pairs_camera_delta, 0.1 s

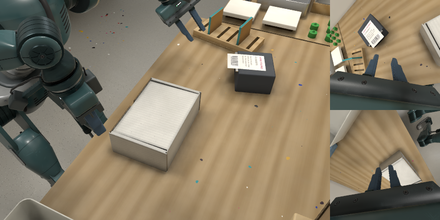R -138 29 616, 22 62 76, -59 -53 61, 20. L 87 -225 894, 56 60 57, -77 64 7, 34. Base. Camera 660, 0 -70 -71

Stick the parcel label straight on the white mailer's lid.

R: position x=+0 y=+0 z=+0 | L: position x=+21 y=-1 z=+10 rotation rx=+8.0 ry=+15.9 rz=+0.5 | base forward=+0 left=+0 turn_left=+0.0
